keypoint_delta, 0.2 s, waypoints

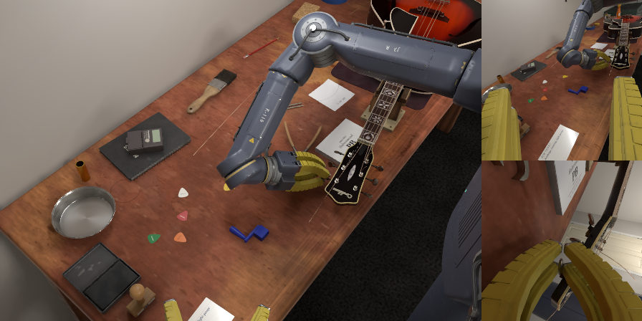R 208 919 734, 89 38 25, 37 -92 11, 2. L -35 698 290, 4 18 98, 100 5 -5, 110. Camera 972, 0 76 65, 100 0 0

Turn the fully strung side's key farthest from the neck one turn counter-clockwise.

R505492499490516499488526504 L500500500
